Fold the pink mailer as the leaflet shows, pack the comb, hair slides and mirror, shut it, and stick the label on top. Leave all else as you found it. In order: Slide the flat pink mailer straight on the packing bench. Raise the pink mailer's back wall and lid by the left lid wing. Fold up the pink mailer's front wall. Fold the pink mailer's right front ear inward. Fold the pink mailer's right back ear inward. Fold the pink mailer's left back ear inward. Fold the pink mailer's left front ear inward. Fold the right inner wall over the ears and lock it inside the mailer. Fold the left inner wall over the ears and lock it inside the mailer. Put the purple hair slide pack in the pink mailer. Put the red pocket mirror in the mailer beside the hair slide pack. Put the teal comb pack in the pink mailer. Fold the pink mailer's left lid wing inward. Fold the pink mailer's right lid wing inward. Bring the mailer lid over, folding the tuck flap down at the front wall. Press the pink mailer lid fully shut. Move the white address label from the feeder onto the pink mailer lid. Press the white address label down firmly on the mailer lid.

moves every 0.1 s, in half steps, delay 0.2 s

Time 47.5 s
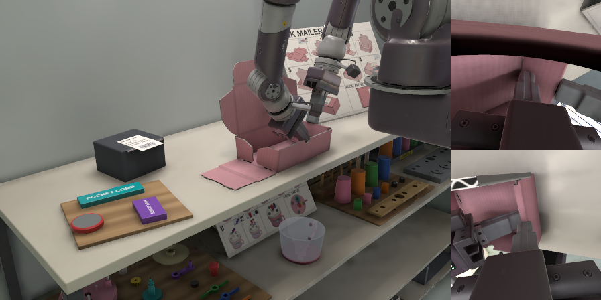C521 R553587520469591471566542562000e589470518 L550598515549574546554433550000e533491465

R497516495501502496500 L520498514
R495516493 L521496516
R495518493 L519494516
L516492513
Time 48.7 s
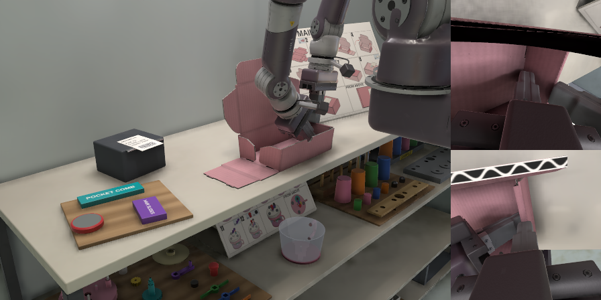C521 R554587521490599492573513567000e582466509 L553598518548575546555433551000e536491468

R499530496511500488500 L486500489
R501530496506500491500
hold
R503530496500500498500
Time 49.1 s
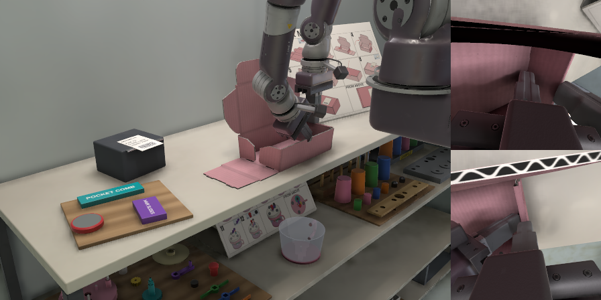C521 R554587521502600503574497568000e578467503 L552598516549574546554433550000e534491467

hold
hold
hold
hold
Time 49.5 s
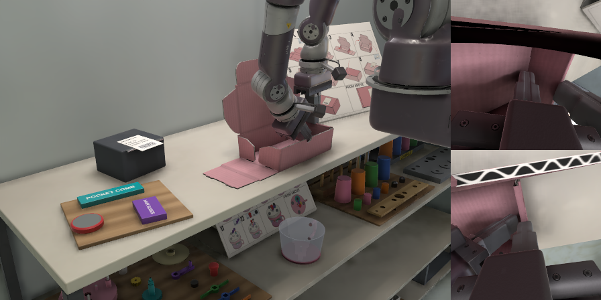C521 R554587521504600504574494567000e577467502 L551598516549574546554433550000e534491466

L496500499
hold
L496500499
hold
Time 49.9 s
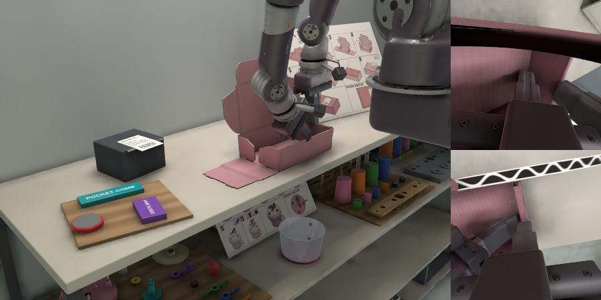C521 R554587521504600504574494567000e577467502 L551598516549574546554433550000e534491466

hold
R501528496496500501500 L493494496498500502510
R499524496488500510500 L470466476492500509509
R499518496482500517500 L444438452485500515500
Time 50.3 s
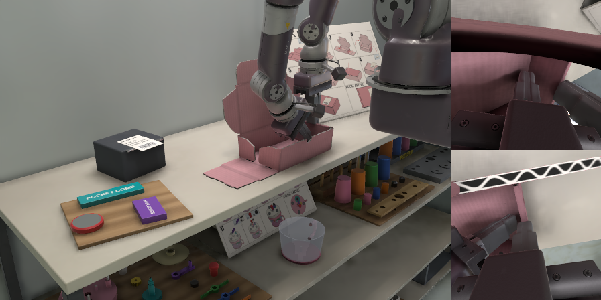C521 R554587521504600504574494567000e577467502 L551598515549574546554433550000e534491466

R500516498487500514500 L427430436480500520500
R502516500495500507500 L420440429477502524500
R502516500498500502500 L410458419472502529500
L402478411469500531500
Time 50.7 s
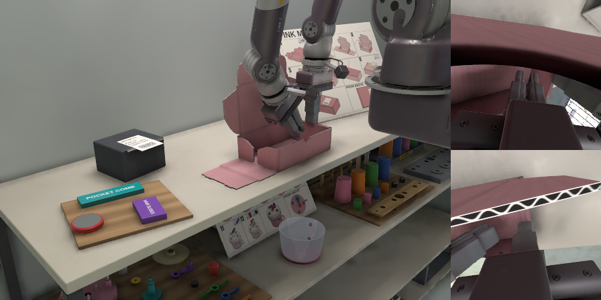C521 R553587520496600496573506568000e580466506 L541588507541582539560443556008e531477460

L398494406469500533500
L396508406469500533500
L398524408469500531500
L400538411472500527500
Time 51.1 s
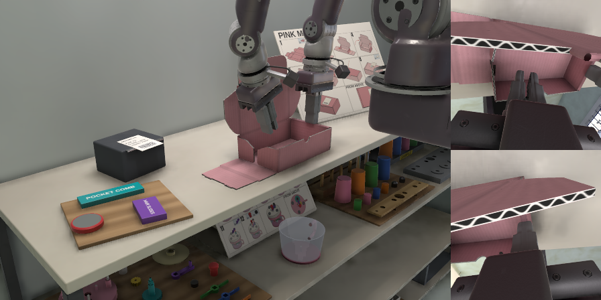C521 R553587520495600495573507568000e580467506 L521582489523595522570468564008e527465453

L402546409474500527500
L407550414476500526500
L436558440484500517500
L467562469
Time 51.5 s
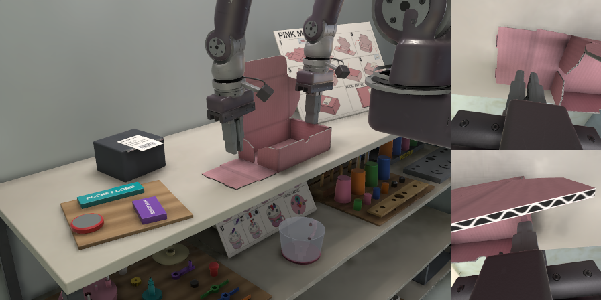C521 R553587520495600495573507568000e580466506 L500589471504600504573495568008e518468449

L488548489
L496528497
L500516500
L500510500
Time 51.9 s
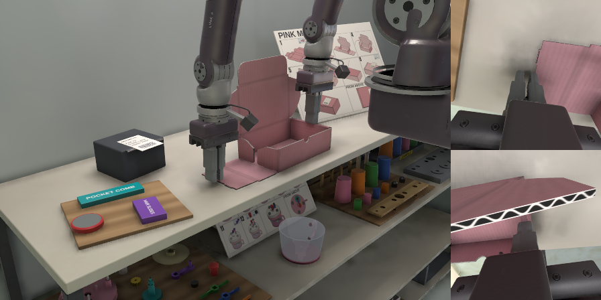C521 R553587520495600495573507568000e580466506 L491600463497600497574504568008e511477449

L500510500
hold
hold
L497502504
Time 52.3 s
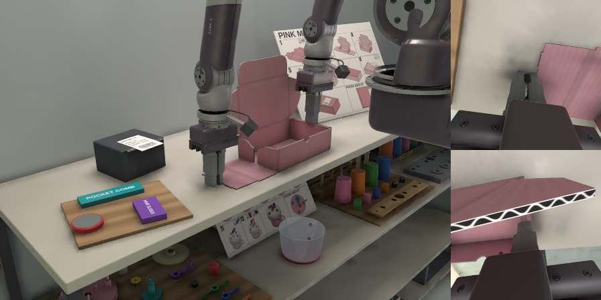C521 R553587520495600495573507568000e580467506 L491602462496600497574504568008e511479450

L495500505
L496500507
L505500507
L505500507
hold
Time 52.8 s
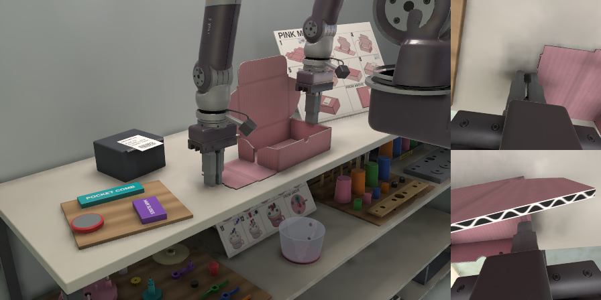C521 R553587520495600495573507568000e580466506 L491602463497600497574504568008e511479450

L505496505
L505490505
L505484505
L507480507
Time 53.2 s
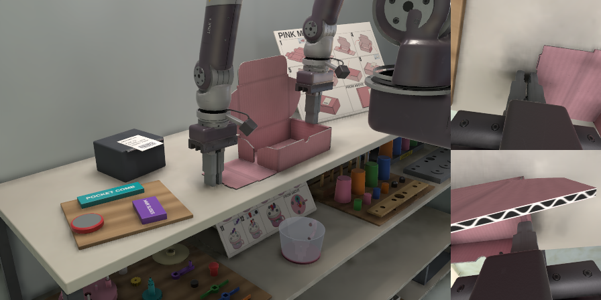C521 R553587520495600496573506568000e580466506 L491602463496600497573505568007e511479450

L510474510
L512470513
L517468516
L521470518
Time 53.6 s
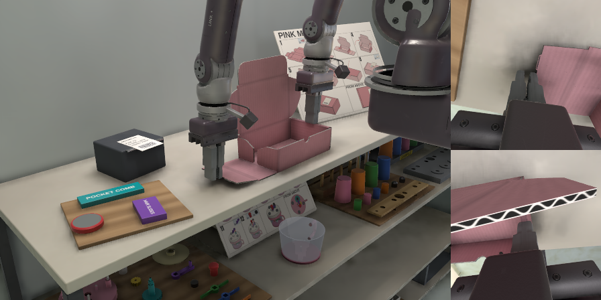C521 R553587520495600496573506568000e580466506 L491598464496600497573505568007e513475450

L522476521
L526482522
L531490527508500491500
L536500532513500484500
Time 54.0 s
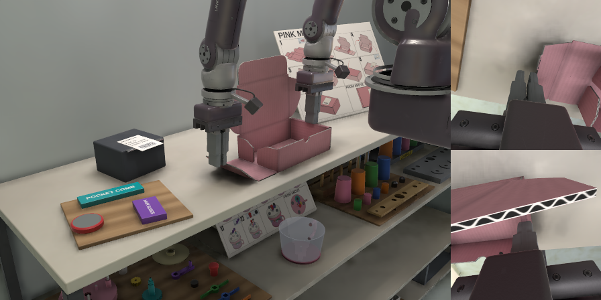C521 R553587520495600496573506568000e580467506 L494591466496600497573505568007e517470450

L533512531516502483500
L526522524515502485500
L515540507510500490500
L506552491505500493500
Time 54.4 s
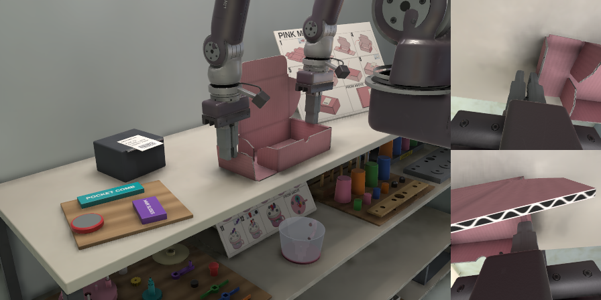C521 R553587520495600495573507568000e580466506 L500591472504600503573495568008e518469451

L500544488503500495500
L499524494505500495500
L504496501507500493500
L507470507508500491500
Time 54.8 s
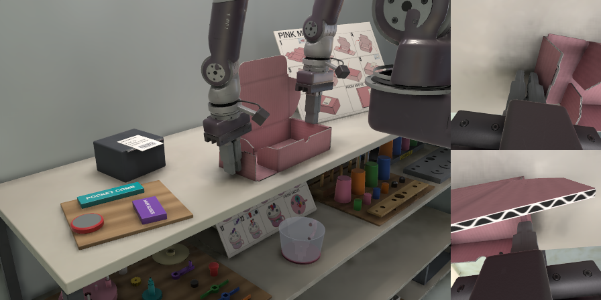C521 R553587520495600495573507568000e580466506 L501599471509599509573487567008e514477451

L514456513513500486500
L522452521518500481500
L531454529518500479500
L536460534516502481500
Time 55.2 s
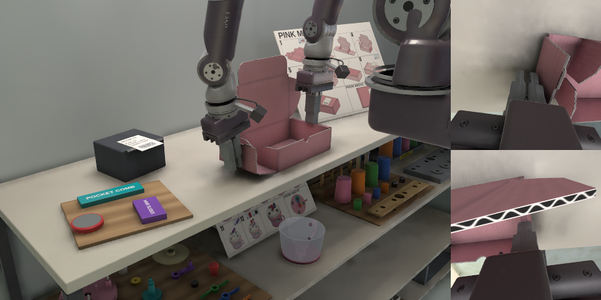C521 R553587520495600496573507568000e580466506 L503595472516598515572478566007e514475447

L538470534516502483500
L538480536513500486500
L536488534
L531494529497500504500
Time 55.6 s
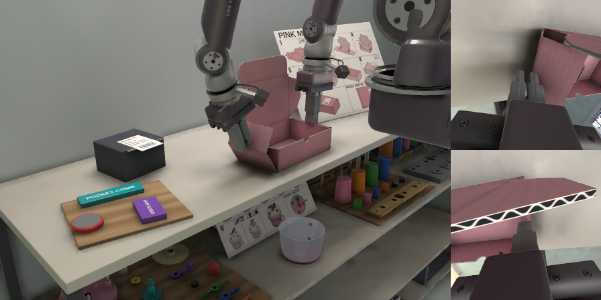C521 R553587520495600495573507568000e580466506 L509587478529592527568461562008e515471445

L521496516480500518500
L511498506467500532500
L506500501464500540500
L504500501466500538500
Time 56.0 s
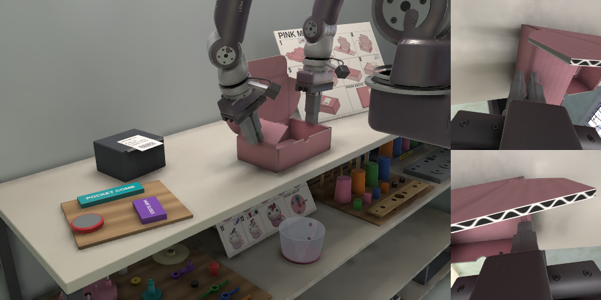C521 R553587520495600495573507568000e580466506 L515585484526594524569465564008e521469449

L503504505476500526500
L501510504489500514500
L503514505
L503516505
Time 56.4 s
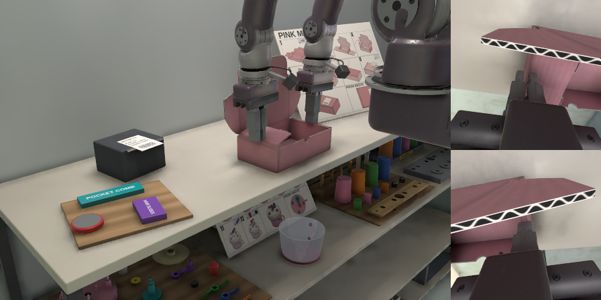C521 R553587520495600495573507568000e580466506 L516585484502600502573497568008e531465458

L505520507
L505522507
L503520505
hold
